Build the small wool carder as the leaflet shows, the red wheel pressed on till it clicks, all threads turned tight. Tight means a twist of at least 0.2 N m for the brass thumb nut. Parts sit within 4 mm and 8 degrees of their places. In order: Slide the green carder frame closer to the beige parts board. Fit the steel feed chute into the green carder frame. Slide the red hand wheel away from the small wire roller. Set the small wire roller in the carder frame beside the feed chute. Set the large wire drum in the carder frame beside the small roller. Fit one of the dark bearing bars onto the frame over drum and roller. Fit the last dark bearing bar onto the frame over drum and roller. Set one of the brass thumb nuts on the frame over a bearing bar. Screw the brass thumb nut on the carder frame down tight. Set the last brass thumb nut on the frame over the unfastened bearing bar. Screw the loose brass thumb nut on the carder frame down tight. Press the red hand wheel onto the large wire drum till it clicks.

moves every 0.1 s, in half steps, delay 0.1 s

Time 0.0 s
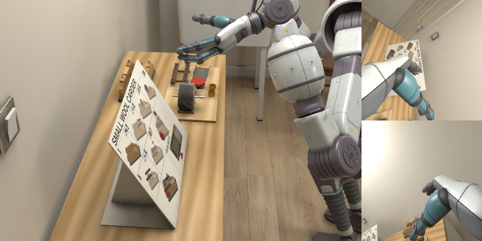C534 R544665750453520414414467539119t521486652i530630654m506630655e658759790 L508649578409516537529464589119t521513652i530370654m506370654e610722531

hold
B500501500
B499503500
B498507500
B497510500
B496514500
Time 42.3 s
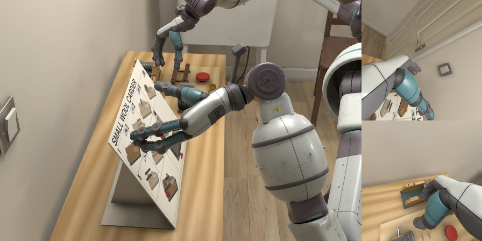C534 R491702641493594467427518566067t521514653i530602654m505602655e604642715 L485649477409516537530464589119t521513652i530370654m506370654e587722430

R532500464499466510500e527508523
R532502464499466510500
R531500467499466513500
R533504466498466511500
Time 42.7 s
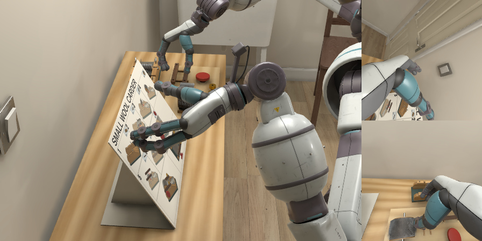C534 R498702633494594467412510546067t521514653i530602654m505602655e609643719 L485649477409516537530464589119t521513652i530370654m506370654e587722430

R531500467499466510500
R528500467499468510500e517510515
R528500469499470510500
R520502477498478508500
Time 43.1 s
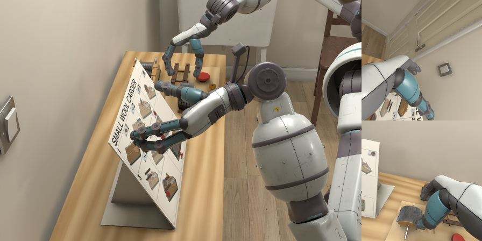C534 R504702625495594466403502522067t521514653i530602654m505602655e613647723 L485649477409516537530464589119t521513652i530370654m506370654e587722430

R514500486498486504500
R506502494
R502500499500498500500
hold
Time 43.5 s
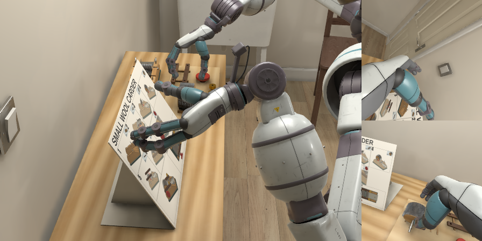C534 R508702622495593465401499511067t521514653i530602654m505602655e615649724 L485649477409516537530464589119t521513652i530370654m506370654e587722430

hold
R499508496
R497516492
R498524489499500498500
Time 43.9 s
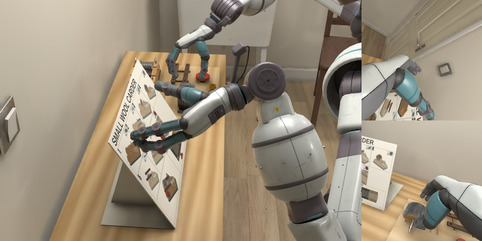C534 R508703621495593465401499510067t521514653i530602654m505602655e615649724 L485649477409516537530464589119t521513652i530370654m506370654e587722430

R498528487
R498532487e491510497
R499530488
R499522491
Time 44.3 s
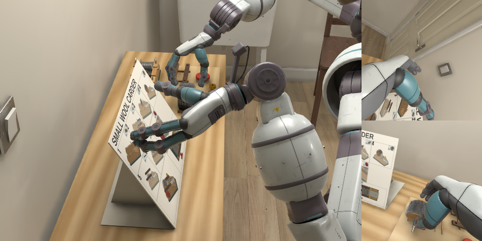C534 R507709619496593464401499510067t521514653i530602654m505602655e612652723 L485649477409516537530464589119t521513652i530370654m506370654e587722430

R500516493
hold
R500502500
hold
